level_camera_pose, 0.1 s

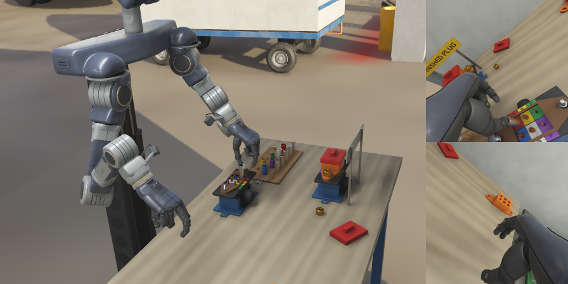R -157 662 980, 0 100 0, 88 0 -47, 69, tips 15 5 125, 24 88 126, 6 89 126, -10 40 66, -21 39 60. L 66 670 1344, -2 100 0, -88 -2 47, 17, tips 15 -24 125, 15 -70 126, 7 -43 74, -10 -40 66, -22 -39 59. Base. Camera 1668, -3 40 92, 100 7 0
R461665495500600500588500453069t500500500i500500500m500500500r500500500l500500500 L517668586498600500412498547017t500500500i500500500m500500500r500500500l500500500 B500500500

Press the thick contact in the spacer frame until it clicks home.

L518660588500600500412500548019t500502501
